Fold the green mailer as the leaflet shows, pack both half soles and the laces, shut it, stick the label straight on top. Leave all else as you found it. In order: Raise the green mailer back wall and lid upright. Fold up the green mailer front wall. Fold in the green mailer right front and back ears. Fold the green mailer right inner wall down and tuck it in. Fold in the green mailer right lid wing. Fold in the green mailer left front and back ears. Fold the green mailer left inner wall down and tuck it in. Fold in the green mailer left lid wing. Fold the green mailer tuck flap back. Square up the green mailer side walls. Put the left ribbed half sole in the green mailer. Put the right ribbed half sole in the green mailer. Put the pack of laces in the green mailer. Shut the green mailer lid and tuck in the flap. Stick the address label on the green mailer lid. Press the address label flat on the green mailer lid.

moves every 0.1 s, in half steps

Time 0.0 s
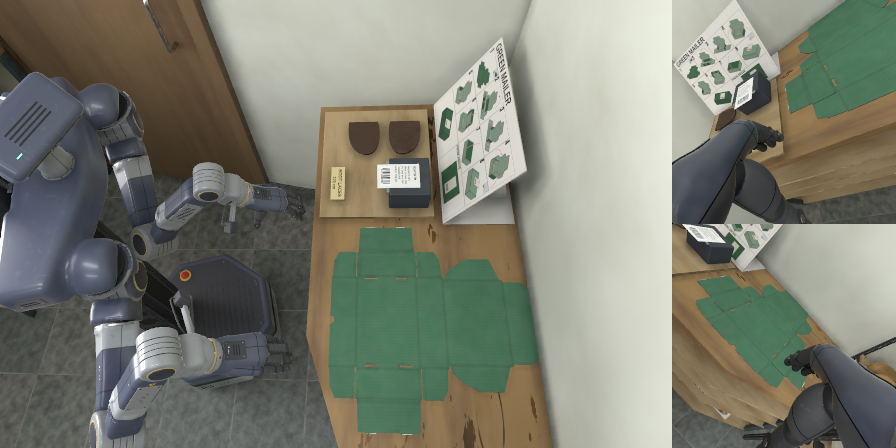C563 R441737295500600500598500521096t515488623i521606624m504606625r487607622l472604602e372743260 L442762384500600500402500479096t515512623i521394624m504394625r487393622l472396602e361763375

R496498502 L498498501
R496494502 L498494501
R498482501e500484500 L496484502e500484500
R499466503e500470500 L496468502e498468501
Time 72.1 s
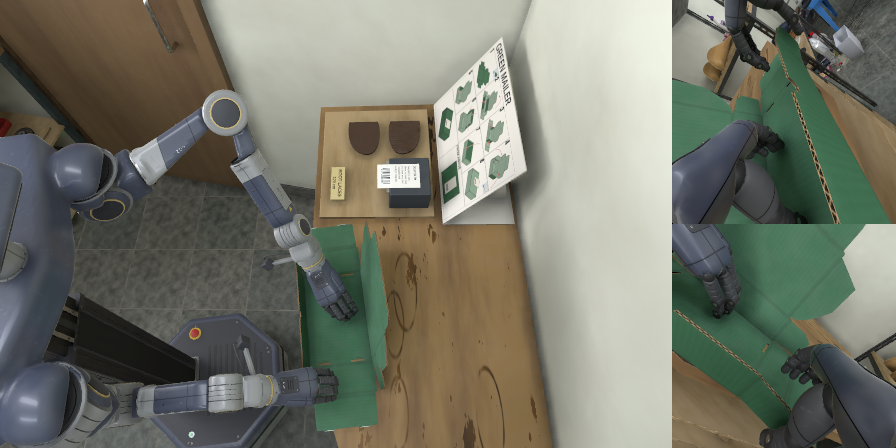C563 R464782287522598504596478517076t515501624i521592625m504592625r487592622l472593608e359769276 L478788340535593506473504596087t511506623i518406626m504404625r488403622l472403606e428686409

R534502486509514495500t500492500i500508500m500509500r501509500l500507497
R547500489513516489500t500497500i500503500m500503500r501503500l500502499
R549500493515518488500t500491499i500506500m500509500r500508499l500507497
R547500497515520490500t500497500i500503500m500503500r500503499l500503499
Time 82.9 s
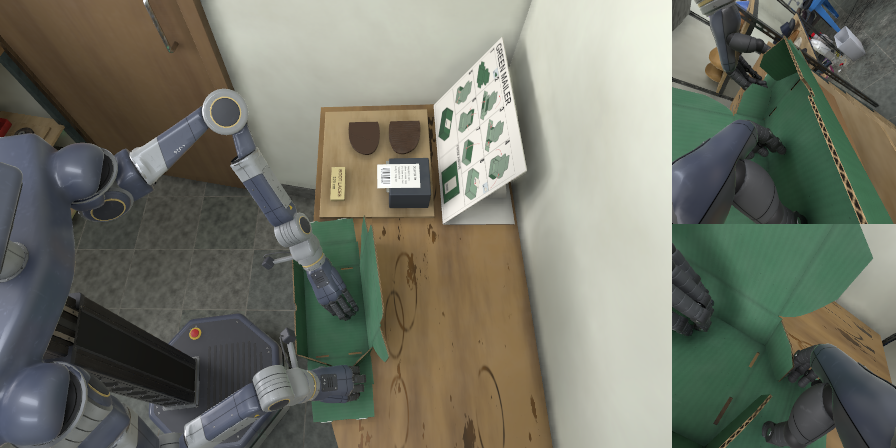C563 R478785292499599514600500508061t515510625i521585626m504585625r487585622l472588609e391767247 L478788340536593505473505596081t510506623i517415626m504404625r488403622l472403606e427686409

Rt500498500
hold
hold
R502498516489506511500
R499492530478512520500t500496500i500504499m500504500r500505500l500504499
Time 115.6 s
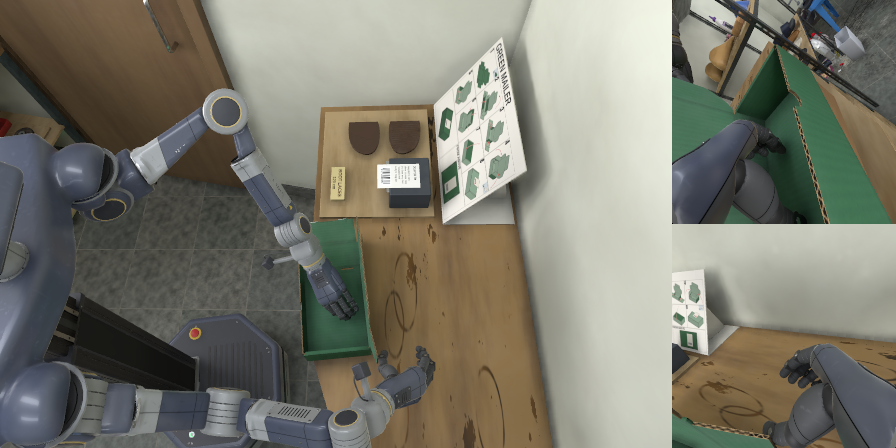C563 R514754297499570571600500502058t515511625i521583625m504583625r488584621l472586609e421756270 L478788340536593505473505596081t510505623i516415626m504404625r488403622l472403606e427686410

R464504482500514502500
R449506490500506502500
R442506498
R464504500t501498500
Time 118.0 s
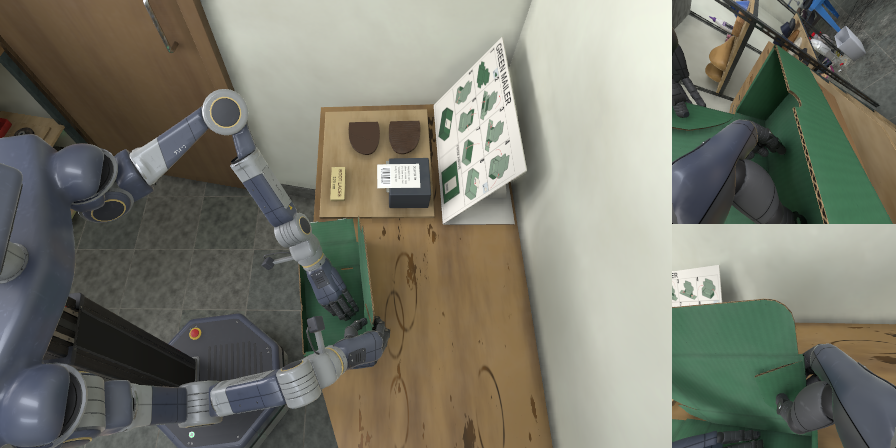C563 R496754316504571571600500494002t514544620i520561624m504563624r487564622l473563609e405765275 L478788340536593505473505596081t510506623i516415626m504404625r488403622l472403606e427686410

Rt503508497i500491497
Rt503506498i500492498m500497499r500497499
Rt503503499i500494498r500498499
Rt503501501i500495499m500498500
Rt503499501i500496499m500499500r501499500
Rt503501501l500499500
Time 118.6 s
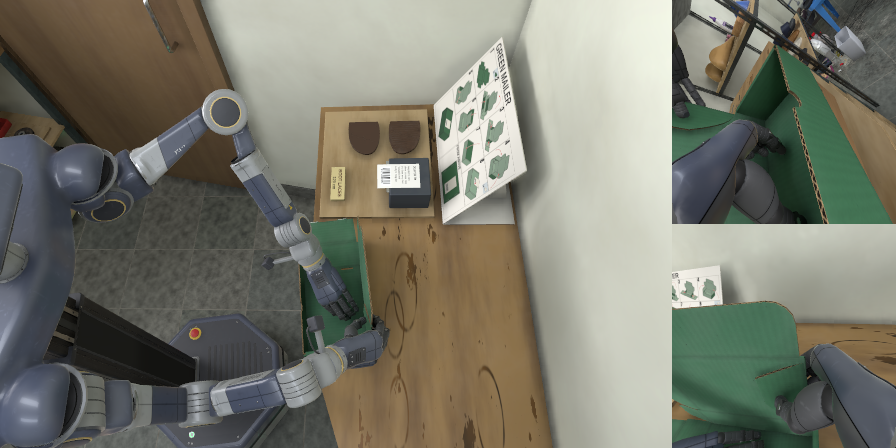C563 R496754317504571571600500494005t514541621i520560624m504562624r487564621l473562609e405765275 L478788340536593505473505596081t510505623i516415626m504404625r488403622l472403606e427686410

Rt502501500i500498500r500501500l500498500
R501504506t501500500i500499500r499500500
R498504504r499500500l501500500
R494504499t500500499i500500499m500501500r501500500l501501500
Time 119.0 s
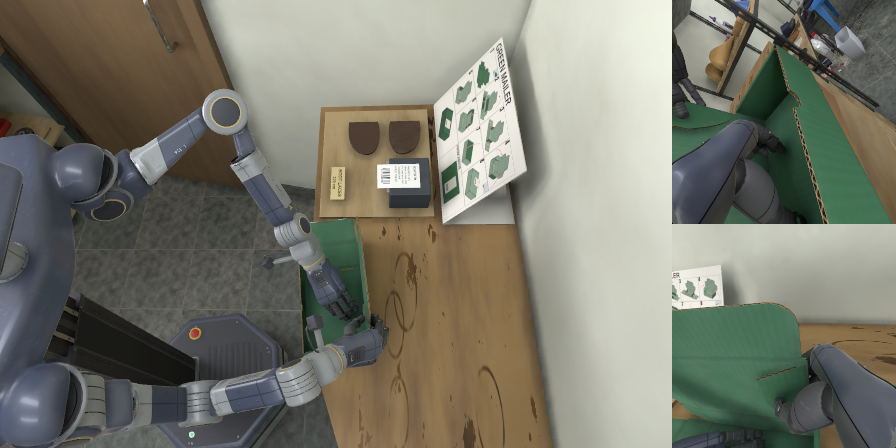C563 R495754317504571571600500494006t514540622i520560625m504562624r487564622l472561609e405765275 L478788340536593505473505596081t510505623i516415626m504404625r488403622l472403606e427686410

R495504493t500499500i500502500m500502500r501502500l501503500
R497504488t500501500i500501500m500501500r501500500l501501500
R500504482t501500500i500501500m500501500r500501500l500502500
R502504478t500498500i500503500m500503500r500503500l500504500
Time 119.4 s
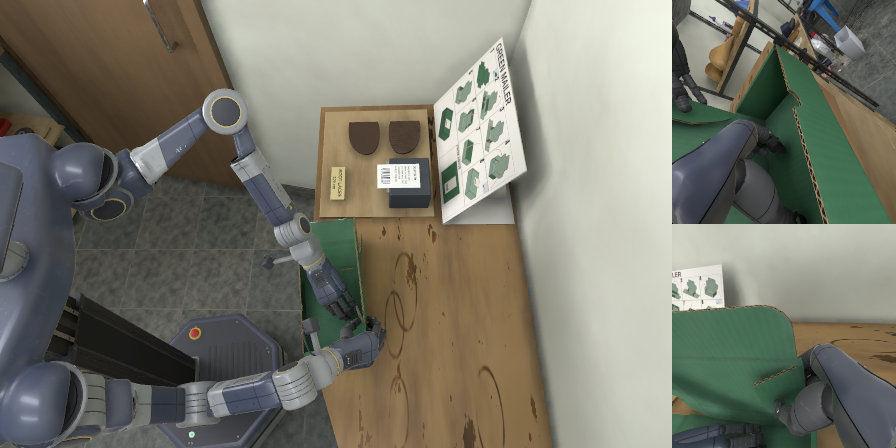C563 R494754315504571571600500495011t514537623i520563625m504565625r488566622l472563609e404765274 L478788340536593505473505596081t510505623i516414626m504404625r488403622l472403606e427686410

R505502474t501483501i500515500m500510500r500512499l499514500
R507502473t501488501i500508500m500506500r499504499l500506500
R510502467t501480500i500511500m500511500r500509500l501510500
R510504463t501486500i500503500m500504500r500502500l501504500
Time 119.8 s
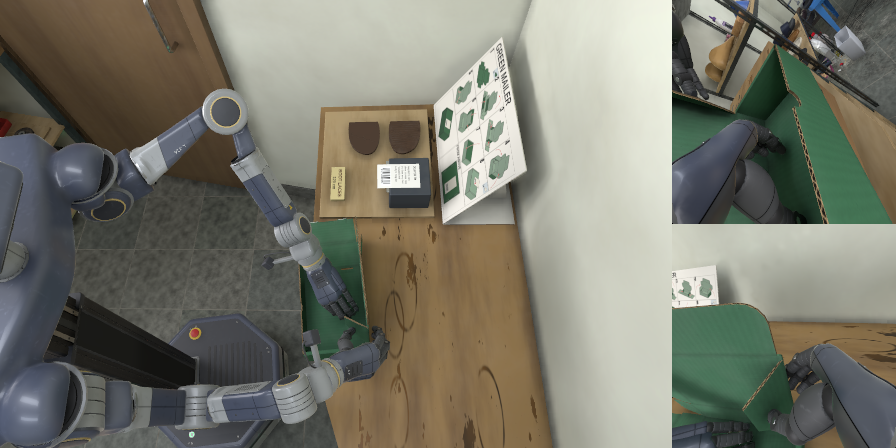C563 R494754309504571571600500494037t515522624i520574625m504574625r487575621l472574609e404765273 L478788340536593505473505596081t510505623i516414626m504404625r488403622l472403606e427686410

R513504459t501485500i501509501m500509500r500509500l500511500
R514502461t500494501i501506501m500505500r500506500l500508500
R511502475t500499501
Ri500501500r500501500
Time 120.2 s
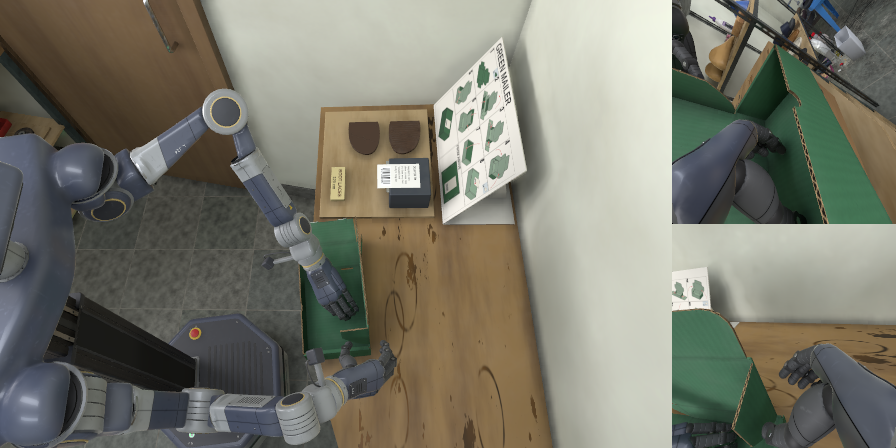C563 R496754302504571571600500494057t515509624i521582626m504582625r488583622l472584609e406765272 L478788340536593505473505596081t510505623i516414626m504404625r488403622l472403606e427686410

Rt500502500
hold
hold
R498500484492488495500 L498528502
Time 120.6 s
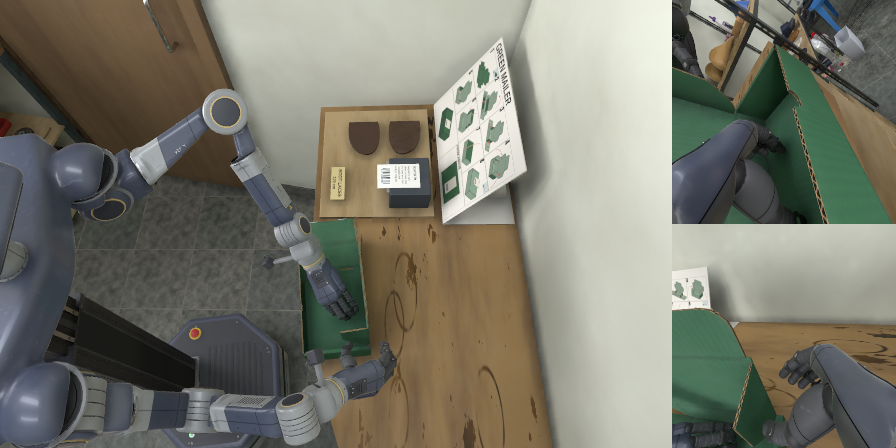C563 R496754302504571571600500494056t515511624i521582626m504582625r487583621l472585609e406765272 L478788340536593505473505596081t510505623i516414626m504404625r488403622l472403606e427686410

R492498467485478488500 L496522502
R490496463481474486500 L494516499
R484496464481472486500 L490508497
R479496468481472486500 L488502497
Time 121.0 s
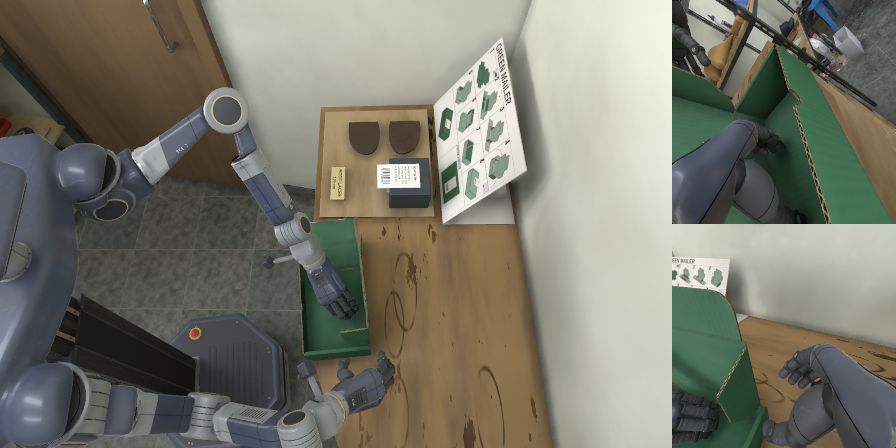C563 R493754294499579561599491514056t515511624i521582626m504582625r487583621l472585609e409764268 L478788341535594505473504596082t511503624i518408626m504404625r488403622l472403606e427685410

R477494469481472486500t500498500i500502500m500502500r500502500l500502500 L486492496
R477494473482472484500 L486484496
R474496479482472484500 L490480499
R473498485481472486500 L490480499
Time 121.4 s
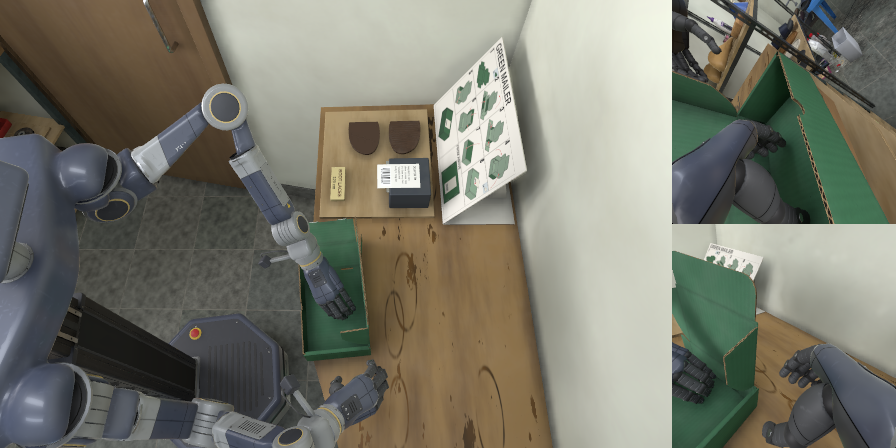C563 R489753288497588548592483537059t515510624i521584626m504584625r487584621l472587609e410763265 L476785340534594506474504596083t515503624i521404626m504404625r488403622l472403606e426683411

R473498489481472486500 L492480499
R473500493481472486500 L492478501
R470500499481472486500 L490478501
R461500504481472486500 L491472505498496500500
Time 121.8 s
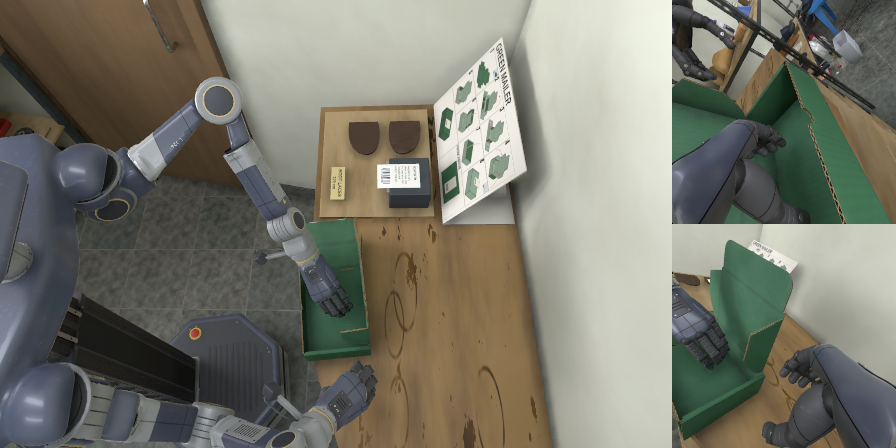C563 R483753286498594534579480558059t515510624i521584626m504584625r487585621l472587609e410763263 L475780340534594506473504596083t515502624i521404626m504404625r488403622l472403606e425678411

R455504507481472486500t500498500i500502500m500502500r500502500l500502500 L489468511496492500500
R448506514481472486500 L488464517496488500500
R446510518481472486500 L488462521494486499500t500498500i500501499m500502500r500502500l500501500e468498539
R445512522481472486500 L487462525490480499500t500494501i500501500l500501501e456518556
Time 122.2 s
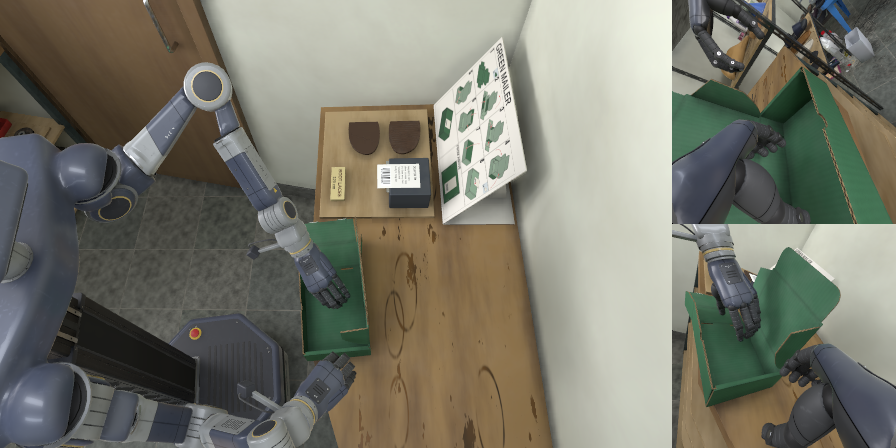C563 R472755288503598520562482576062t515508624i521586626m504585625r487586621l472589609e406765263 L473772344534594505465507594082t515502624i521405626m504404625r488404622l472403606e418676418

R447514526481472486500 L485462529488474497500t500499500l500499500e444544568
R457514529483474488500 L485470531486470496500l500500501e438568570
R470514531485478488500t500498500i500502500m500502500r500502500l500501500 L487480529486468496500e439586560
R484512532487480491500 L487490527486468496500e440594548
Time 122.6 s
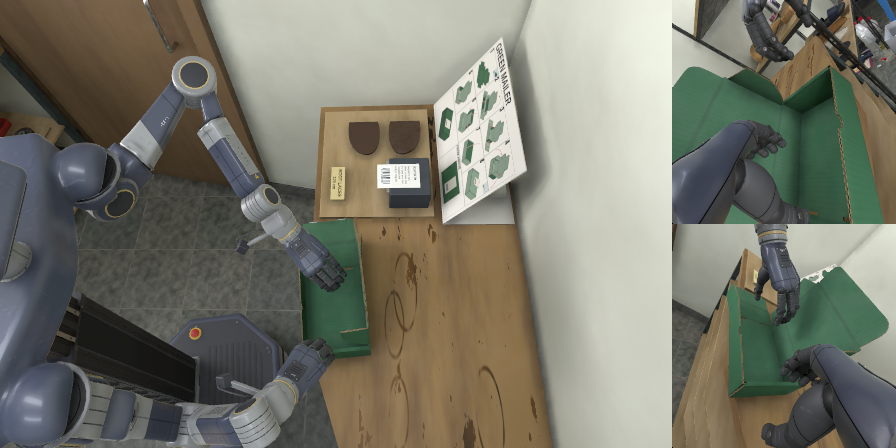C563 R463758294511599508544488589063t515508624i521586626m504586625r487587621l472589609e400767264 L470765351535594504446517582080t515501624i521405626m504405625r488405622l472404606e404690433

R494512534489482493500 L485494525486468496500t500499500i500502500m500502500r500502500e438598535
R502510538491486493500 L485498525484466498500t500495501i500501500l500501501e439592524
R503508543493488493500 L485498525484466496500t500499500i500501500
R503510547493488493500 L483498526486468496500
